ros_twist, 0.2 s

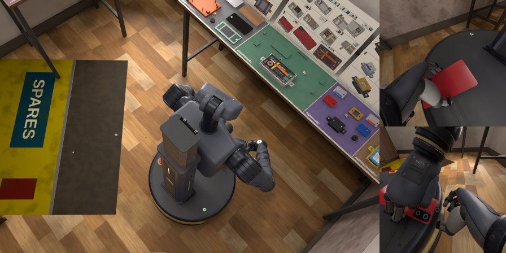R 276 -30 263, -63 11 -77, 13 99 3, 10, tips 17 29 107, 18 65 108, 6 44 74, -10 40 66, -21 39 60. L 179 -20 289, -44 20 -88, 15 98 15, 65, tips 15 -5 124, 23 -88 125, 6 -82 125, -10 -43 56, -22 -41 51. Base. Camera -400 -314 2164, 29 27 -92, 74 -67 4

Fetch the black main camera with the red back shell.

right_twist: {linear: {x: -0.014, y: 0.011, z: -0.022}, angular: {x: 0.00, y: 0.00, z: 0.00}}
right_gripper: {position: 0.011}
right_thumb: {thumb_x: 0.000, thumb_y: 0.000, thumb_z: 0.000}
right_index: {index_x: 0.000, index_y: 0.000, index_z: 0.000}
right_middle: {middle_x: 0.000, middle_y: 0.000, middle_z: 0.000}
right_ring: {ring_x: 0.000, ring_y: 0.000, ring_z: 0.000}
right_little: {little_x: 0.000, little_y: 0.000, little_z: 0.000}
left_twist: {linear: {x: 0.007, y: -0.001, z: 0.000}, angular: {x: 0.00, y: 0.00, z: 0.00}}
left_gripper: {position: 0.050}
left_thumb: {thumb_x: 0.000, thumb_y: 0.000, thumb_z: 0.000}
left_index: {index_x: 0.000, index_y: 0.000, index_z: 0.000}
left_middle: {middle_x: 0.000, middle_y: 0.000, middle_z: 0.000}
left_ring: {ring_x: 0.000, ring_y: 0.000, ring_z: 0.000}
left_little: {little_x: 0.000, little_y: 0.000, little_z: 0.000}
cmd_vel: {linear: {x: 0.000, y: 0.000}, angular: {z: 0.00}}
